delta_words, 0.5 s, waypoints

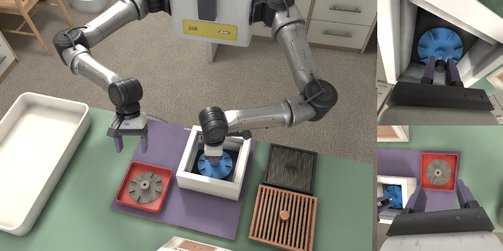R -241 873 564, -3 87 -50, -100 0 6, 66. L 4 970 580, 0 100 0, -7 0 -100, 23. Base. Camera 1062, -7 81 59, 100 8 0

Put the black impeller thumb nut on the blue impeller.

R right 0 L right 1 down 23 cw 2 close 23 B500500500
